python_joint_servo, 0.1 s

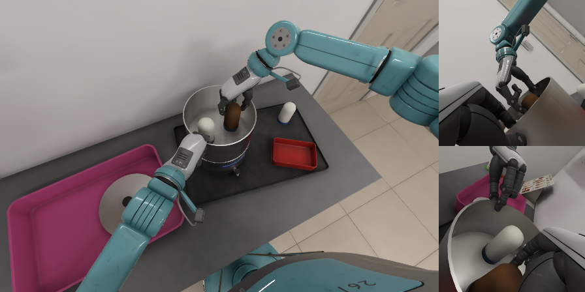R joints 79 19 -84 58 109 -62 -58, 545 -50 233, 0 0 -100, 3 100 0, 29, tips 14 17 124, 15 76 126, 6 45 65. L joints 17 37 -39 120 23 -31 16, 456 63 240, 46 -40 -79, -60 52 -61, 0, tips 17 -40 123, 17 -55 125, 7 -45 63. Torso joints 426. Base. Camera 227 112 707, 41 -16 -90, -32 -95 2
right.servo_j([1.383, 0.325, -1.461, 1.019, 1.901, -1.084, -1.014])
right.gripper.move(0.029)
right.move_thumb(0.014, 0.017, 0.124)
right.move_index(0.015, 0.076, 0.126)
right.move_middle(0.006, 0.045, 0.065)
left.servo_j([0.303, 0.639, -0.687, 2.096, 0.396, -0.533, 0.278])
left.gripper.move(0.000)
left.move_thumb(0.017, -0.040, 0.123)
left.move_index(0.017, -0.055, 0.125)
left.move_middle(0.007, -0.045, 0.063)
torso.move(0.426)
base.move(0.000, 0.000, 0.000)

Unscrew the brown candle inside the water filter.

right.servo_j([1.385, 0.381, -1.493, 1.139, 1.824, -0.971, -0.798])
right.gripper.move(0.030)
right.move_thumb(0.014, 0.016, 0.124)
right.move_index(0.015, 0.077, 0.125)
right.move_middle(0.006, 0.045, 0.064)
left.servo_j([0.299, 0.637, -0.687, 2.091, 0.392, -0.522, 0.277])
left.move_thumb(0.019, -0.054, 0.118)
left.move_index(0.019, -0.037, 0.117)
